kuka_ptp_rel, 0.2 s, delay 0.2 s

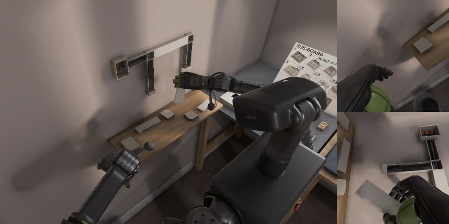R joints 60 61 -54 117 35 -49 0, 582 -252 1071, 71 -29 -64, 57 77 29, 36, tips 15 22 124, 21 73 126, 4 73 125, -12 72 122, -28 70 109. L joints 91 67 -88 134 -122 78 -110, 420 227 998, 0 0 -100, -100 0 0, 96, tips 15 12 123, 21 -106 124, 4 -106 125, -13 -107 122, -28 -104 102. Torso joints 423. Base. Camera -69 434 1769, 54 -50 -68, -67 -74 1

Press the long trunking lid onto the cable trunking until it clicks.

R: PTP_REL {A1 0.73, A2 -0.80, A3 -1.64, A4 0.62, A5 -2.84, A6 3.36, A7 -4.39}
R: GRIP(20.8)
L: PTP_REL {A1 -0.12, A2 0.01, A3 -0.07, A4 0.00, A5 -0.16, A6 -0.08, A7 0.05}
SET_torso({t1 0.8})
